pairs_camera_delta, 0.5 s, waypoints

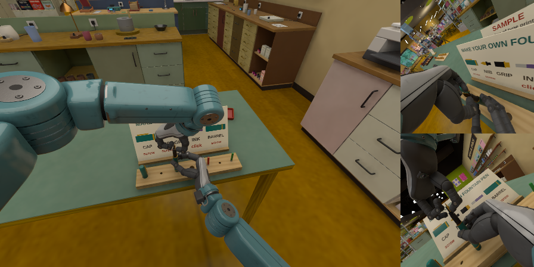R -79 90 547, -90 -22 38, 42 -69 59, 10, tips 17 36 125, 22 62 127, 5 60 129. L -84 55 518, 0 74 67, 96 20 -21, 8, tips 17 -31 107, 18 -63 108, 6 -43 74. Base. Head -6 43. Camera 520, 0 -73 -68

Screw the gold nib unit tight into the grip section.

R: position x=+0 y=+0 z=+1 rotation rx=-0.1 ry=+0.0 rz=+0.0 grip=-10 thumb thumb_x=-2 thumb_y=+12 thumb_z=-5 index index_x=+0 index_y=-7 index_z=-2 middle middle_x=+0 middle_y=-9 middle_z=-3 | L: position x=+1 y=+1 z=-1 rotation rx=+0.1 ry=-14.0 rz=-12.6 grip=+1 thumb thumb_x=+0 thumb_y=+1 thumb_z=-1 index index_x=+0 index_y=+0 index_z=+0 middle middle_x=+0 middle_y=+0 middle_z=-1 | base forward=+0 left=+0 turn_left=+0.0
